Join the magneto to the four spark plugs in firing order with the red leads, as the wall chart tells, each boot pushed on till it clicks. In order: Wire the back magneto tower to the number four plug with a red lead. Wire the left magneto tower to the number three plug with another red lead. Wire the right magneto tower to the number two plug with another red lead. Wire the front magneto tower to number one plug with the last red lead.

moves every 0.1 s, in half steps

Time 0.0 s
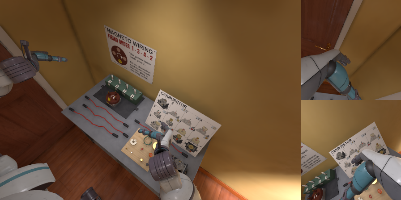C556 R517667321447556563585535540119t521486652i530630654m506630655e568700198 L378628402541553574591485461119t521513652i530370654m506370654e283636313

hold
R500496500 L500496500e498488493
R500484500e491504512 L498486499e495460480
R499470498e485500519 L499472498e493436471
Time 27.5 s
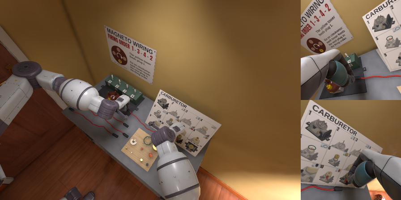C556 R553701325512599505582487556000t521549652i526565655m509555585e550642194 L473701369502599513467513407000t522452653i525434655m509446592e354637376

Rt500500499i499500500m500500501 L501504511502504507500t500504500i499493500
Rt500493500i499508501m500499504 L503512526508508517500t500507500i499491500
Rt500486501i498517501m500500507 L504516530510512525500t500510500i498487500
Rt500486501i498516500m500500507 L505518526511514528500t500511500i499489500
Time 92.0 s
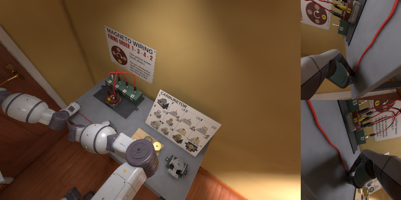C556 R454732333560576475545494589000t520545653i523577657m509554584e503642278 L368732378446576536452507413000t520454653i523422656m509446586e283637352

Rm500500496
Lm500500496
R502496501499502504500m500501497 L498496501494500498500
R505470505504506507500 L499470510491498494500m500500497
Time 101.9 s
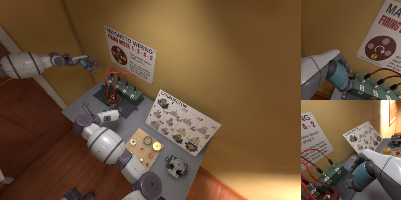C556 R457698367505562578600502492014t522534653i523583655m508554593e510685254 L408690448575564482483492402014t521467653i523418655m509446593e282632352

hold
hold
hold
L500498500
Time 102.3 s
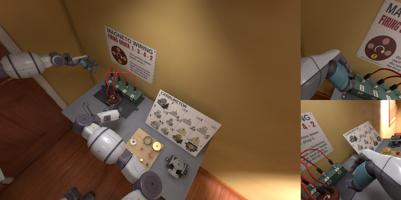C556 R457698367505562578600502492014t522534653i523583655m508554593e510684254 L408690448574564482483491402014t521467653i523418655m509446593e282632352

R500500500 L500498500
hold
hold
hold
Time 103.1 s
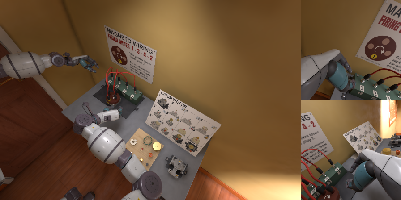C556 R457698367505562578600502492014t522534653i523583655m508554593e510684254 L408689448574564482483491402014t521467653i523418655m509446593e282632352

hold
hold
hold
hold
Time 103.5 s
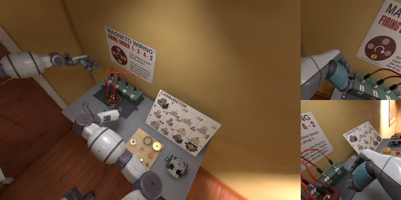C556 R457698367505562578600502492014t522534653i523583655m508554593e510684254 L408689448574564482483491402014t521467653i523418655m509446593e282632352

done
